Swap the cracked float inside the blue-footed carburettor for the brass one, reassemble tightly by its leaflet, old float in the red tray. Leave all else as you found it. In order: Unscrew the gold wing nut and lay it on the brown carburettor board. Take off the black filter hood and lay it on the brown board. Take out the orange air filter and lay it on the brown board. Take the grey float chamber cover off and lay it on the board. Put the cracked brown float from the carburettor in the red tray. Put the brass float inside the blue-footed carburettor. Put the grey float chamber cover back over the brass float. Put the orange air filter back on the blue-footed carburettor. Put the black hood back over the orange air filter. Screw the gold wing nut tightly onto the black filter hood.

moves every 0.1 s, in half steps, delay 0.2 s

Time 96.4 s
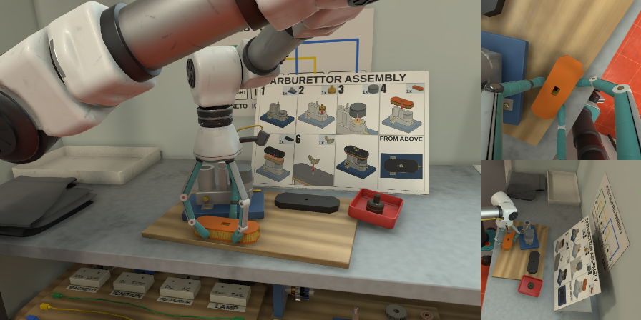C518 R487583409500600500463500407058t500462699i529518699m471518699e522478334

R496370546500488500500
R495366569500476500500i498494500m502494500e502480542
R496376594500468500500e500464574
R494390608500466500500e490442591
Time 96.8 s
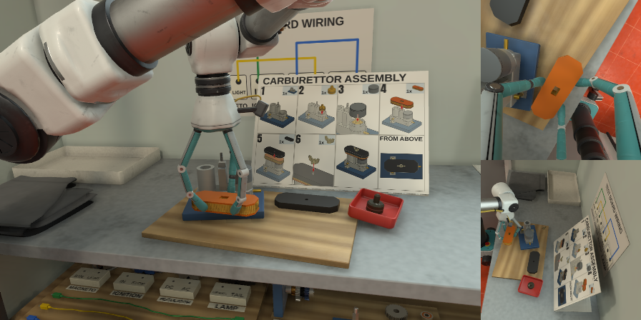C518 R487568412500600501464501407058t500461699i529518699m471518699e520474332

R494416608500464500500
R491444598502466501500
R493478573502474501500i499494499m501493499
R496504546
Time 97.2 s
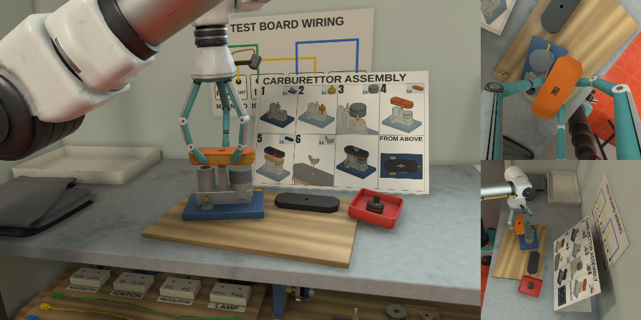C518 R487552426500600500479500402059t500461699i529518699m471518699e518465346

R497512523
hold
hold
hold
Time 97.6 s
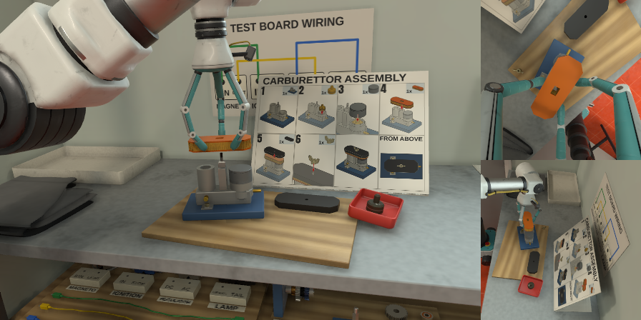C518 R487549438500600500492500400059t500461699i529518699m471517699e516461355

hold
R498510499500498500500
R500522500
R501534498
R498538499
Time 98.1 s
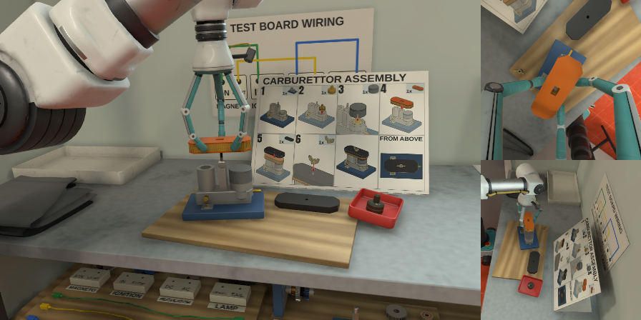C518 R487550438500600500493500400059t500461699i529518699m471517699e517461356

R496536498
R496534498t500506499i499495499m501496499
R496522498t500502500i500498500m500499500
Rt500499500i501500500m499500500
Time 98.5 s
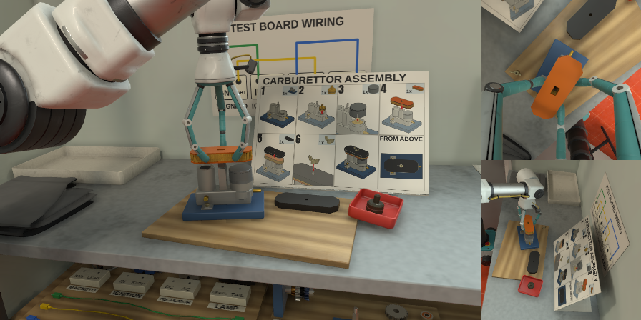C518 R487556438500600500493500400059t500461699i529518699m471517699e518463357

R498502499t500499500i501501500m499500500
Rt500499500i502501500m498501500
R498498499t500498500i503501500m497501500
Rt500495500i507503500m493503500
